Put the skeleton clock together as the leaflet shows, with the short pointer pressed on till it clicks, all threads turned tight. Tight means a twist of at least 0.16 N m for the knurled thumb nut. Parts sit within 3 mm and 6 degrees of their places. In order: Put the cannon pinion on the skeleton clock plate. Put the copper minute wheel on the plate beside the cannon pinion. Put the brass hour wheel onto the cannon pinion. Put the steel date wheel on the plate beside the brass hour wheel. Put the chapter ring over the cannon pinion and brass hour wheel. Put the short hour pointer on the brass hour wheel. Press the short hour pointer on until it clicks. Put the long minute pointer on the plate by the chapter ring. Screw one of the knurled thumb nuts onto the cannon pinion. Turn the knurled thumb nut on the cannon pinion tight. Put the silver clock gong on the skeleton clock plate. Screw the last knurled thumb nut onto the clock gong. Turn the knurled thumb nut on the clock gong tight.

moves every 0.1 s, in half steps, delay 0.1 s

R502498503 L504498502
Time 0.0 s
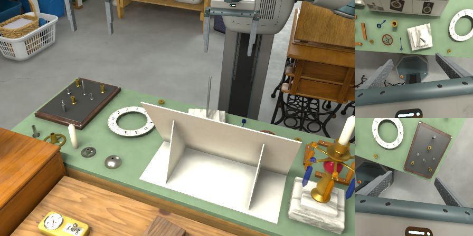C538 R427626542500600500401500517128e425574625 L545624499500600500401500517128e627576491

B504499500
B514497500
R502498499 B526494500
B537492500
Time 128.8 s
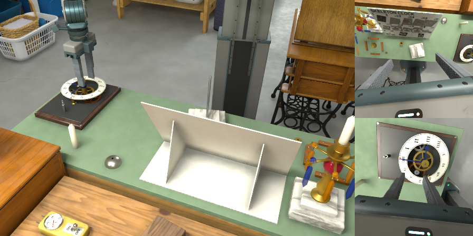C538 R420669523500600500534500594054e409552591 L532566465500600500401500517128e614518457

R555518387500462500500
R552520387500464500509
R549522386498466501500
R549522386498468501500
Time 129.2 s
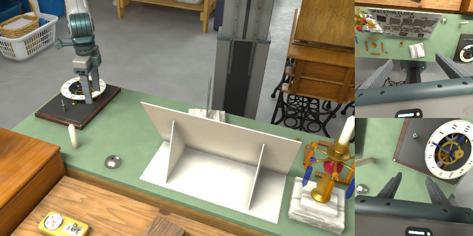C538 R431674500501600501508499600072e416579577 L531566465500600500401500517128e614517457

R550520386498470501500
R552520387499470503500
R552520387498468501500e553554388
R551520385498468501500
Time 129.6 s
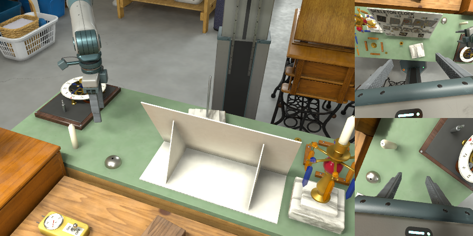C538 R438677482501600501491499600072e422590563 L531566465500600500401500517128e614517457

R550518386498466501500
R550518386498464501500
R548520394498466501500
R543520405498468501500
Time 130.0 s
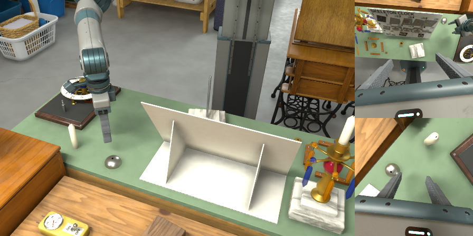C538 R447682461501600501470499595072e433597543 L531566465500600500401500517128e614517457

R532522429498476501500
R521522452498482501500
R511516476
hold
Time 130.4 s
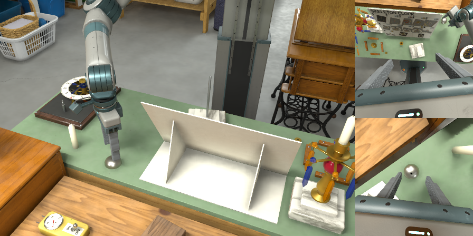C538 R453686447501600501455499589072e443600529 L532566465500600500401500517128e614517457

hold
hold
hold
R501512502498500501500
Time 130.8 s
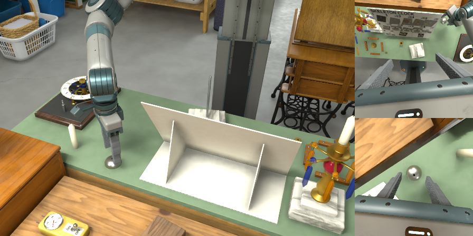C538 R454687445500600500453500588072e444600528 L531566465500600500401500517128e614517457

R498528501
R498540501
R500538500
R503528501
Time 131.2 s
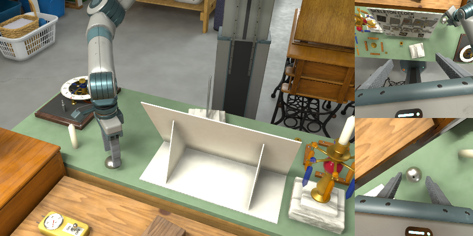C538 R453692445500600500453500588072e446602527 L531566465500600500401500517128e614517457

R501516502
R501506502
hold
hold
